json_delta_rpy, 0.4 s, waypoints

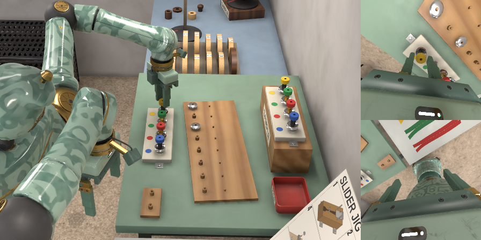R 348 32 231, 0 0 -100, 0 -100 0, 110. L 273 589 72, 0 -1 -100, 78 -63 1, 33. Base. Camera 746 -656 1014, -25 75 -61, 95 32 1

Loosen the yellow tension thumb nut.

{"right": {"position": {"x": 0.0, "y": -0.1, "z": 0.0}}, "left": {"position": {"x": -0.1, "y": -0.3, "z": 0.2}, "rotation": {"roll": 0.0, "pitch": -0.1, "yaw": -52.5}}, "base": {"forward": 0.2, "left": 0.0, "turn_left": 0.0}}
